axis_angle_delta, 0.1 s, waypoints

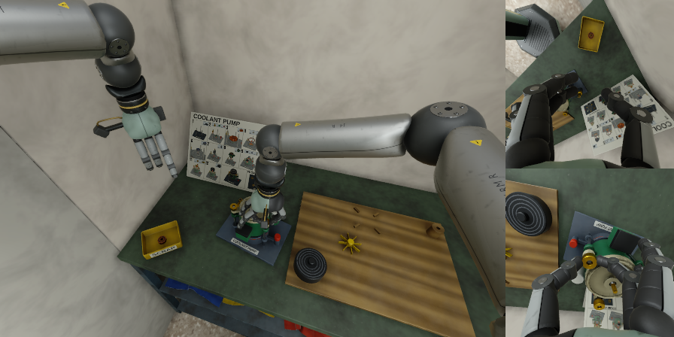R 513 -48 1019, 0 1 -100, 9 100 1, 16, tips 0 -18 144, 23 78 145, 0 16 146, -23 79 145. L 588 250 1226, 0 0 -100, 87 49 0, 35, tips 0 27 145, 23 -26 146, 0 -26 146, -23 -103 129. Base. Head -1 45. Camera 138 -1 1629, 70 -1 -71, -2 -100 0

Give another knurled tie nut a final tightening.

right position: 0.1 0.0 0.0; rotation: -0.58 -0.36 0.73 0.2; gripper: 0.4; thumb: 0.0 0.0 0.0; index: 0.0 0.0 -0.1; middle: 0.0 0.0 0.0; ring: 0.0 -0.1 0.0
left position: 0.0 0.0 0.0; thumb: 0.0 0.0 0.0; index: 0.0 0.0 0.0; middle: 0.0 0.0 0.0; ring: 0.0 0.0 0.0
base: 0.0 0.0 0.0
